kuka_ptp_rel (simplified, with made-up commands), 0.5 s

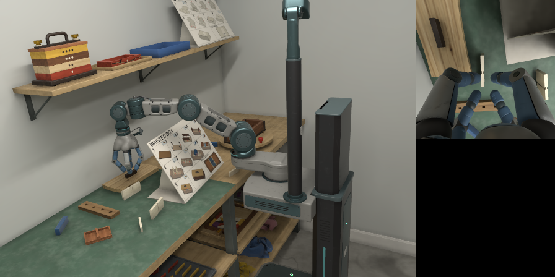R joints -6 -28 46 48 3 86 -98, 644 296 138, 0 0 -100, -63 78 0, 34, tips 0 -26 157, 26 0 158, 0 26 157, -26 0 157. Torso joints 579. Base. Camera -485 1410 817, 50 -79 -35, -86 -51 -9

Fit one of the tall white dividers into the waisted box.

PTP_REL {A1 1.93, A2 -1.83, A3 5.38, A4 4.86, A5 -1.74, A6 -10.68, A7 1.20}
GRIP(34.0)
